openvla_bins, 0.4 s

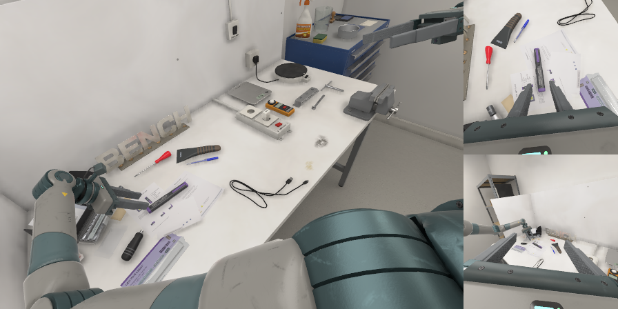R 365 -281 550, -96 20 20, 8 -49 87, 128. L -313 159 771, 49 30 82, 66 48 -57, 46. Camera 1568, -9 -70 -71

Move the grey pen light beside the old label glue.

128 128 128 128 128 128 255 148 139 161 128 128 128 92
